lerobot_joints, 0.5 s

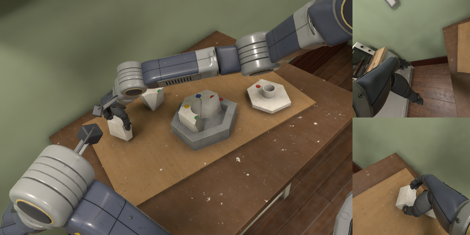R joints 26 48 -63 58 13 -62 53, 653 -215 79, 0 0 -100, 93 -36 0, 55, tips 15 11 124, 24 81 125, 6 81 126, -10 41 58, -21 40 52. L joints -3 33 0 106 -2 -102 3, 523 174 265, 0 0 -100, -100 0 0, 96, tips 15 12 123, 21 -106 124, 4 -106 125, -13 -107 122, -28 -104 102. Torso joints 676. Base. Camera 184 305 755, 33 -61 -72, -93 -33 -14
{"right_j1.pos": 25.8, "right_j2.pos": 48.3, "right_j3.pos": -62.8, "right_j4.pos": 58.5, "right_j5.pos": 12.9, "right_j6.pos": -61.6, "right_j7.pos": 52.8, "right_grip.pos": 57, "right_thumb_x.pos": 15.3, "right_thumb_y.pos": 11.2, "right_thumb_z.pos": 124.3, "right_index_x.pos": 23.5, "right_index_y.pos": 80.8, "right_index_z.pos": 125.2, "right_middle_x.pos": 6.4, "right_middle_y.pos": 80.8, "right_middle_z.pos": 125.6, "right_ring_x.pos": -9.6, "right_ring_y.pos": 40.6, "right_ring_z.pos": 57.8, "right_little_x.pos": -21.4, "right_little_y.pos": 40.0, "right_little_z.pos": 52.3, "left_j1.pos": -3.3, "left_j2.pos": 32.8, "left_j3.pos": -0.3, "left_j4.pos": 106.4, "left_j5.pos": -2.1, "left_j6.pos": -102.2, "left_j7.pos": 2.6, "left_grip.pos": 100, "left_thumb_x.pos": 15.0, "left_thumb_y.pos": 12.0, "left_thumb_z.pos": 123.1, "left_index_x.pos": 21.1, "left_index_y.pos": -105.7, "left_index_z.pos": 124.2, "left_middle_x.pos": 4.0, "left_middle_y.pos": -106.2, "left_middle_z.pos": 125.3, "left_ring_x.pos": -12.6, "left_ring_y.pos": -106.9, "left_ring_z.pos": 121.5, "left_little_x.pos": -28.2, "left_little_y.pos": -104.4, "left_little_z.pos": 102.2, "t1.pos": 676.3, "forward.pos": 0.0, "left.pos": 0.0, "turn_left.pos": 0.0}

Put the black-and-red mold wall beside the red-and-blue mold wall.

{"right_j1.pos": 42.2, "right_j2.pos": 48.9, "right_j3.pos": -65.5, "right_j4.pos": 80.2, "right_j5.pos": 26.2, "right_j6.pos": -68.6, "right_j7.pos": 30.5, "right_grip.pos": 41, "right_thumb_x.pos": 15.9, "right_thumb_y.pos": 25.6, "right_thumb_z.pos": 123.1, "right_index_x.pos": 22.8, "right_index_y.pos": 73.5, "right_index_z.pos": 124.5, "right_middle_x.pos": 6.2, "right_middle_y.pos": 73.8, "right_middle_z.pos": 123.8, "right_ring_x.pos": -10.6, "right_ring_y.pos": 42.1, "right_ring_z.pos": 56.0, "right_little_x.pos": -21.2, "right_little_y.pos": 40.6, "right_little_z.pos": 51.6, "left_j1.pos": -3.4, "left_j2.pos": 32.8, "left_j3.pos": -0.4, "left_j4.pos": 106.5, "left_j5.pos": -2.1, "left_j6.pos": -102.2, "left_j7.pos": 2.6, "left_grip.pos": 100, "left_thumb_x.pos": 15.0, "left_thumb_y.pos": 12.0, "left_thumb_z.pos": 123.1, "left_index_x.pos": 21.1, "left_index_y.pos": -105.7, "left_index_z.pos": 124.2, "left_middle_x.pos": 4.0, "left_middle_y.pos": -106.2, "left_middle_z.pos": 125.3, "left_ring_x.pos": -12.6, "left_ring_y.pos": -106.9, "left_ring_z.pos": 121.5, "left_little_x.pos": -28.2, "left_little_y.pos": -104.4, "left_little_z.pos": 102.2, "t1.pos": 676.4, "forward.pos": -0.2, "left.pos": 0.1, "turn_left.pos": 0.0}
